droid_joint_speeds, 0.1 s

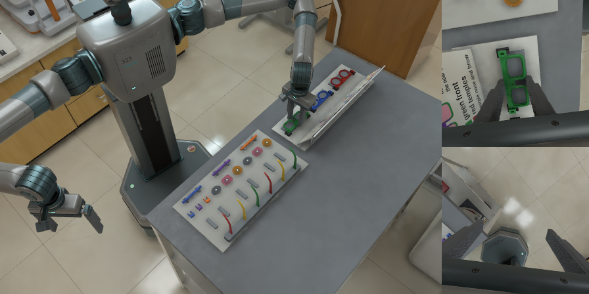R joints 113 73 -99 109 -79 100 -103, 503 -468 266, 0 0 -100, -64 -77 0, 128. L joints 93 73 -112 117 82 -73 -35, 478 432 38, 0 0 -100, -99 -17 0, 43. Torso joints 739. Base. Camera 1179 -359 1316, -50 30 -81, 59 80 -7

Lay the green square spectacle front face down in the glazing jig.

[-0.01, 0.01, -0.01, 0.01, -0.01, -0.02, 0.00, 0.00, 0.06, -0.04, -0.16, -0.02, -0.03, 0.10, 0.03, 0.74, 0.008, 0.000, 0.000, 0.00]
